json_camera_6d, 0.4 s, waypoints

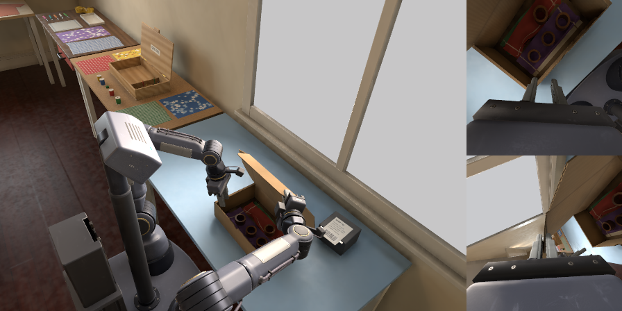R 171 127 1075, 1 -44 90, -32 85 42, 7. L -34 166 1248, 17 78 60, -33 62 -71, 28. Base. Camera 1070, 3 -78 -63
{"right": {"position": [0.171, 0.127, 1.075], "rotation": [0.949, 0.286, 0.133, -0.316, 0.849, 0.424], "gripper": 0.007}, "left": {"position": [-0.034, 0.166, 1.248], "rotation": [0.930, 0.079, -0.359, -0.327, 0.622, -0.711], "gripper": 0.028}, "base": [0.000, 0.000, 0.000]}

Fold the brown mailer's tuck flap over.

{"right": {"position": [0.171, 0.127, 1.074], "rotation": [0.951, 0.280, 0.133, -0.310, 0.847, 0.431], "gripper": 0.006}, "left": {"position": [-0.021, 0.197, 1.235], "rotation": [0.813, 0.308, -0.495, -0.570, 0.593, -0.568], "gripper": 0.028}, "base": [0.000, 0.000, 0.000]}
